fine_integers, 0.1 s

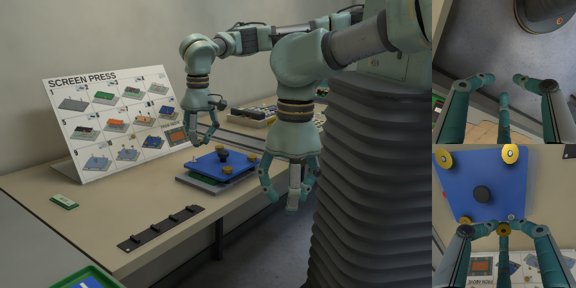R 566 -108 901, 0 0 -100, 99 11 0, 21, tips 0 -19 147, 16 9 146, -16 9 147. L 452 291 921, 0 0 -100, -96 -29 0, 36, tips 0 26 146, 23 -13 147, -23 -13 147. Base. Camera 675 832 1229, -16 -93 -34, -99 16 0
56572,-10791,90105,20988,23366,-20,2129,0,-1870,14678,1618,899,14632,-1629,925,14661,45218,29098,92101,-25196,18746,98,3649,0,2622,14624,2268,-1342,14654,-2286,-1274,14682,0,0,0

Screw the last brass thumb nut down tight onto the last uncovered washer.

57951,-9461,88842,20281,23914,101,623,0,-583,14084,443,36,14017,-423,15,14034,45199,29083,92124,-25196,18745,93,3672,0,2665,14622,2273,-1361,14650,-2286,-1270,14637,1,6,-1
